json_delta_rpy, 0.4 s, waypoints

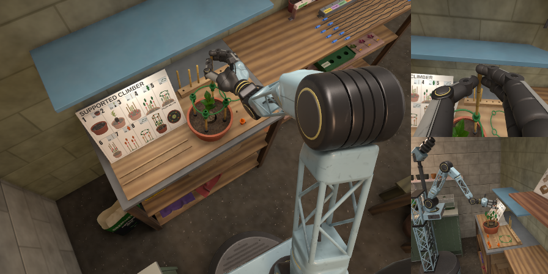R 834 -128 1263, 97 10 -20, 11 -99 2, 3, tips 0 -14 175, 30 1 174, 0 13 179, -30 95 176. Base. Camera 209 182 2051, 40 -16 -90, -44 -90 -3

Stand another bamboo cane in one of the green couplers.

{"arm": {"position": {"x": 0.0, "y": 0.1, "z": -5.2}, "rotation": {"roll": 0.0, "pitch": 0.1, "yaw": -0.1}, "grip": 0.00, "thumb": {"thumb_x": 0.0, "thumb_y": 9.5, "thumb_z": -4.0}, "index": {"index_x": 0.0, "index_y": 0.2, "index_z": 0.1}, "middle": {"middle_x": 0.0, "middle_y": -16.0, "middle_z": -7.1}, "ring": {"ring_x": 0.0, "ring_y": 0.4, "ring_z": -0.6}}, "base": {"forward": -0.2, "left": 0.0, "turn_left": 0.0}}
